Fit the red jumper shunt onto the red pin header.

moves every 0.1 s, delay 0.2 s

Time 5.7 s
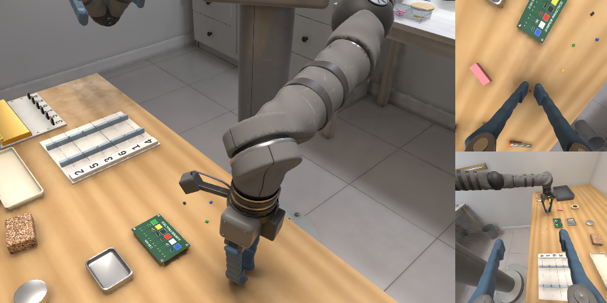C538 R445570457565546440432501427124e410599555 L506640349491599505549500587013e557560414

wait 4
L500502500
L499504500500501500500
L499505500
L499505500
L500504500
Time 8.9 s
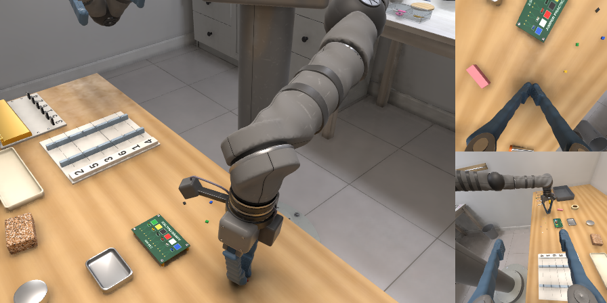C538 R445570458565546440432501427124e410599555 L506642349491599505550500587000e555560415

L499495500
hold
hold
hold
L500500500500500500514
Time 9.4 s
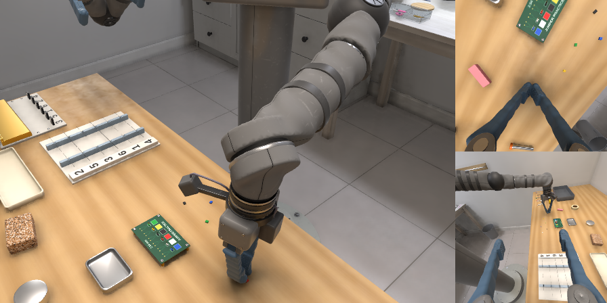C538 R445570458565546440432501427124e410599555 L506641349491599505550500587000e556560415

hold
hold
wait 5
L502500499
L503500498
L505502498
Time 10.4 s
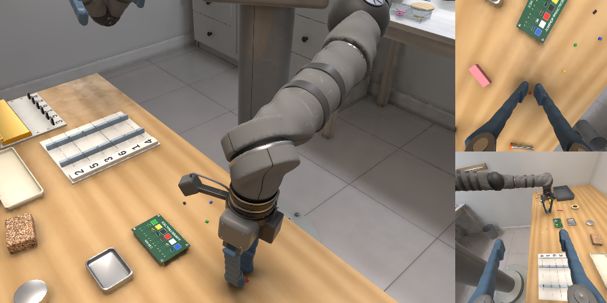C538 R445570458565546440432501427124e410599555 L506641349491599505550500587014e556560415

L505503498
L505504499
L504503500
L503502502
L503501504
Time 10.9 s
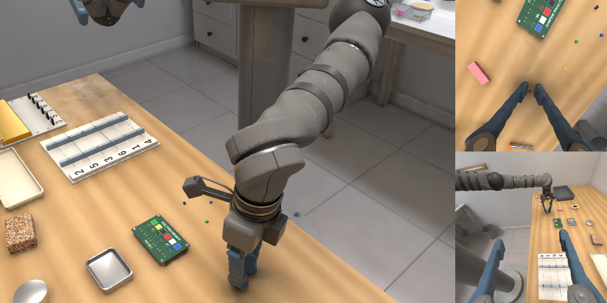C538 R445570457565546440432501427124e410599555 L507642348491599505550500587014e557560415

L504501506
L504501508
L505501509501500500500
L505501509
L505501508
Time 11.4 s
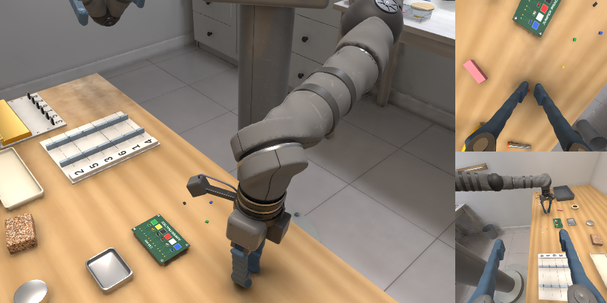C538 R445570458565546440432501427124e410599555 L509642350491600504550501587014e563562413

L504501506
hold
L500501502
L497500500
L495498499
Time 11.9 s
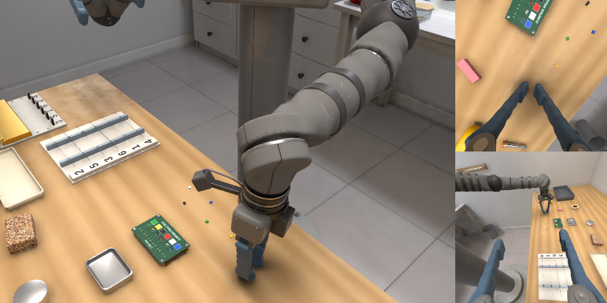C538 R445570458565546440432501427124e410599555 L510642352491599505550500587014e569564413

L494498498
L496497498
L497498499
hold
hold
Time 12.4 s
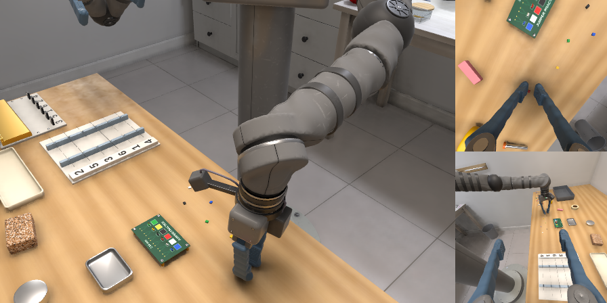C538 R445570458565546440432501427124e410599555 L509641352491599506550500587014e566564413

hold
hold
L499500500500507500500
L499500500500513500500
L499500500500518500500
L500501500500518500500
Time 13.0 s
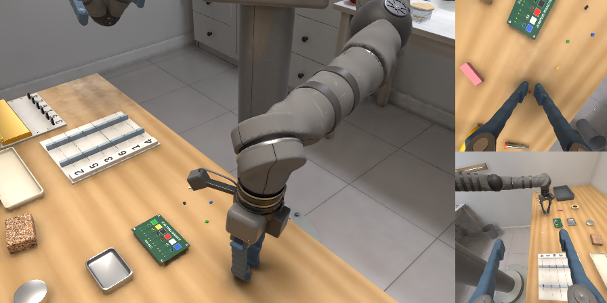C538 R445570457565546440432501427124e410599555 L508641352491599506553500585014e566563413

L500501501500513500500
L500502501
L500502500500503500500
L500503500
L500503500
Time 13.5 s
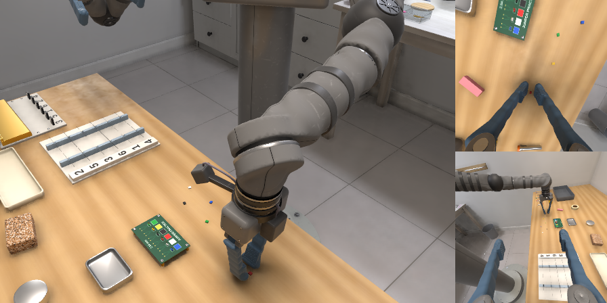C538 R445570458565546440432501427124e410599555 L508641352492599507568500574014e562563414

L501504501
L501504501
L501505501
hold
hold
hold
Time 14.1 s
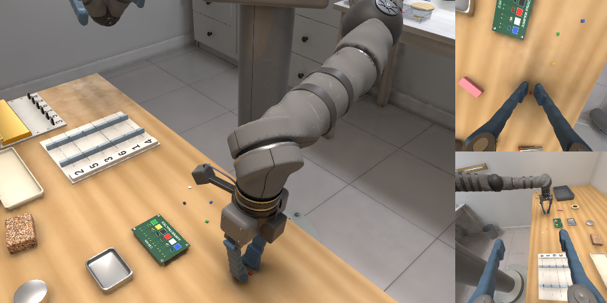C538 R445570458565546440432501427124e410599555 L508642352492599507568500573014e562563414

hold
hold
L502505501
L502505501500500500493
L502505501500500500493
L502505501500500500493
hold
L502505500500500500491
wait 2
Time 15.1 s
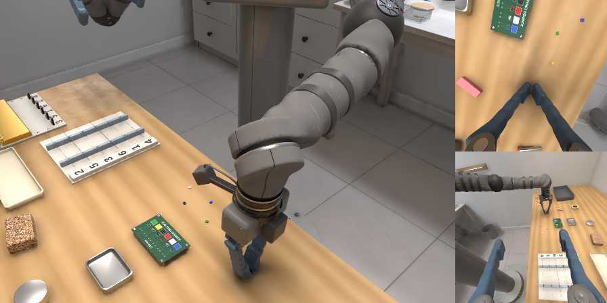C538 R445570458565546440432501427124e410599555 L509642352493599507568500573003e563563414

hold
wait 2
R501502498500500500488 L501501500
R503504494500500500476 L501499500
R508511486 L501494500
R514517477500500500464 L500488500500499501500
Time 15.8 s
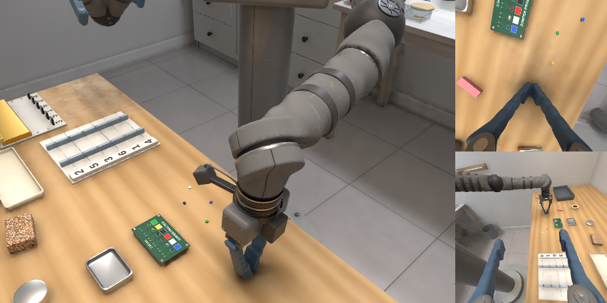C538 R445570457565546440432501427124e410599555 L509642352492599507568500573000e563563414

R519525468 L499486501499496505500
R523530462500500500488 L500488504498492509500
R525533459 L502492507497486516500
R526534457500501501488e506514473 L503494510496481522500
R526534456501502502500e507514470 L503495513497478528500e586529513
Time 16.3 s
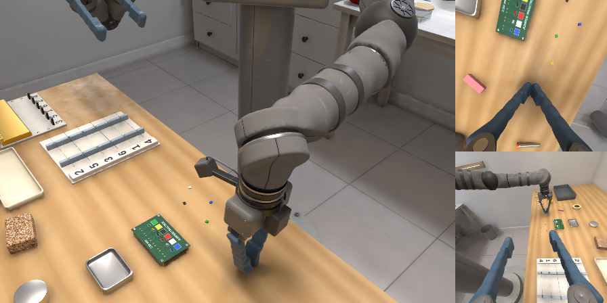C538 R450577448566546440432501427076e411602551 L509639353489599505565504575000e570564413

R526534456502503502488e507514467 L503495514498476531500
R526535456503504503500e506512465 L504495515500476533500
R526535456504505504487e507511463 L504494515502477534500
R526535456505505505500e508511461 L505494514503478535500
R526535456505505505488e511511459 L505495513504479536500
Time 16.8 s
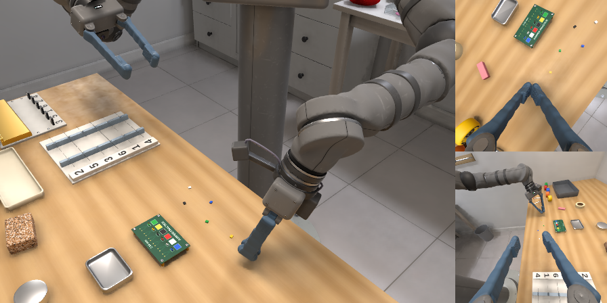C538 R461590431564548440431501428052e413607539 L510637357456589493536525590000e601575417

R525536456505505506500e514511458 L506496513506481536500
R525535456505506506488 L506497513507482537500
R525535456505506506500 L507497513509484537500
R526535456505506505500 L507498513510485537500
R526535456505505505500 L508500511510487536500
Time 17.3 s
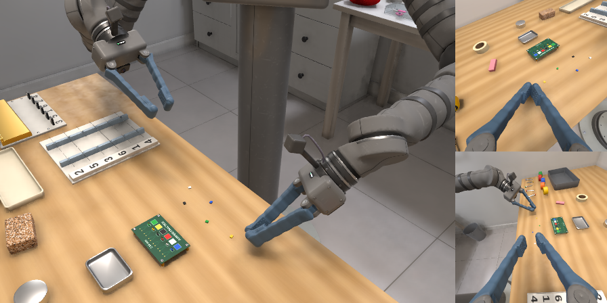C538 R471605413557556439426502432015e418611523 L511635363423561481496526596000e621590434

R526535456505505505500e516502458 L508502510510490533500
R526535456505505505500e509496457 L507504507508493526500
R525535456505506505500e507492457 L506506505505495519500
R523532460505505505500e504489458 L503508503503497511500
R520528465504505504500e502488462 L502511501
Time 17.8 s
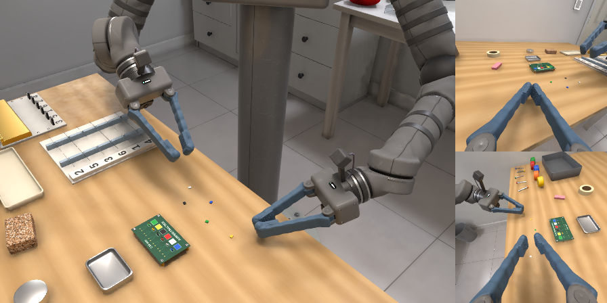C538 R482619396549564440422501438015e425613506 L514635368407524473474505596000e621606454

R514520474503504503500e499488471 L500509500
R508513483e497491481 L500507500
R503507491
L500503500
R500502499500500501500
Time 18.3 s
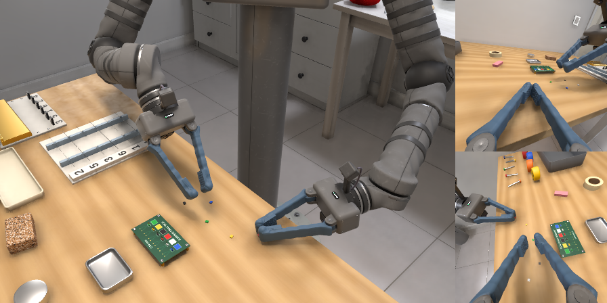C538 R489629383542569441418501442015e425609492 L514638369406516471471500596000e617610458

L500501500
R500500500
R500500500500500500500
hold
hold
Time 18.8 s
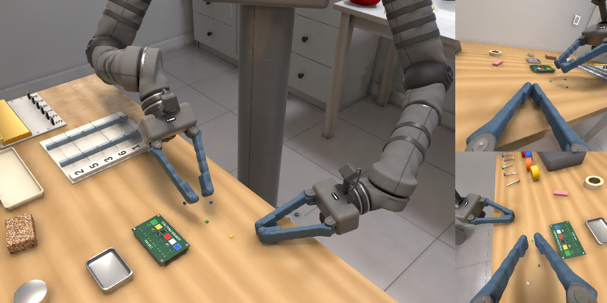C538 R490630382541570441418500442015e425608491 L514639369406516471471500596000e617610458

L500501500500500500510
L500501500500500500508
hold
hold
hold
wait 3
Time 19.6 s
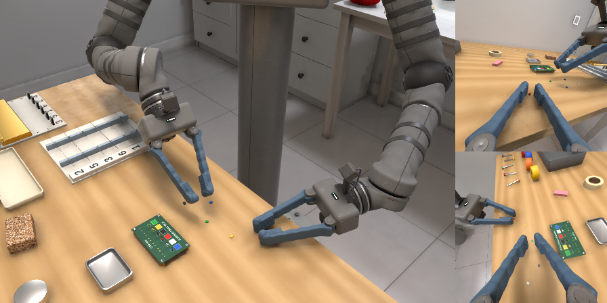C538 R490630382541569441418500443015e425608491 L514639369406516471471500596014e617610458

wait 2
R502500498501501500500 L502499500
R506501496504501501500e498492486 L506495502500500499526
R515502491509503504500e497479464 L515488505501499498500
R525503486516506506500e499463441 L525479508501499496500
R534505480521509509500e511450421 L535472510503498492500
R539507476525511512500e529441411 L542467512504498488500
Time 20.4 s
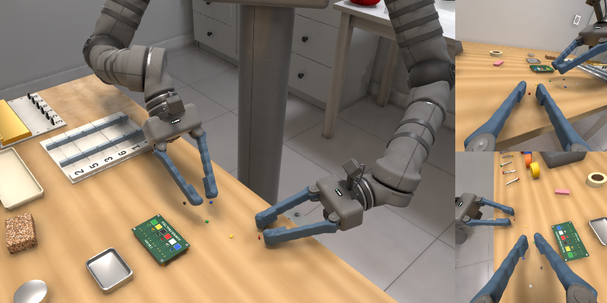C538 R493630380539573444417502444015e425606487 L517637370406517471470500595035e619609459

R542507475527512514500e548434409 L546463514505498485500
R542506475527513516500e564431416 L548462515506497483500
R537505477524513515500e571435431 L549462515507497482500
R531505481520511513500e571444448 L549463515507497482500e551426495
R521507487513508509500e555461468 L546465514507497483500
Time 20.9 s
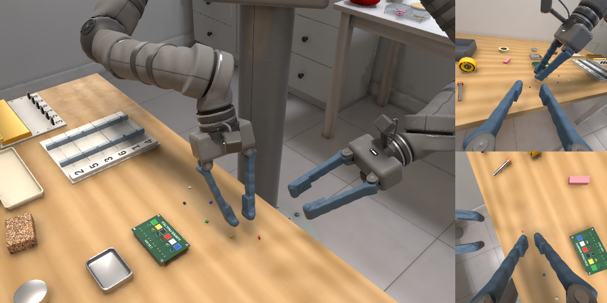C538 R509634371518593469409504458015e437584454 L534623375412536469466500594040e644591457

R512509492508505506500e536477483 L540470512506497485500
R505511496e519490493 L529478509504498489500
R502512498e508497498 L518486505503499493500
R500510499e502499499 L509493503
R500507500e500498499 L504497501501500498500
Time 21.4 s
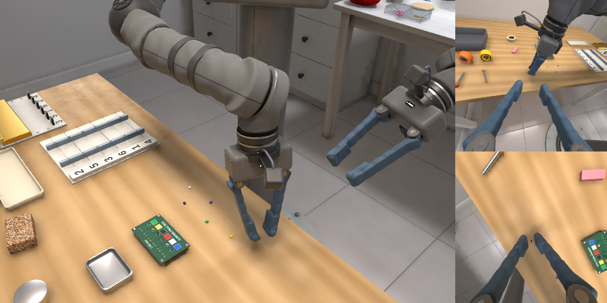C538 R516637367506599484406500467015e458569440 L550611380423555469462500593040e661566457

R500504500
hold
hold
hold
hold
hold
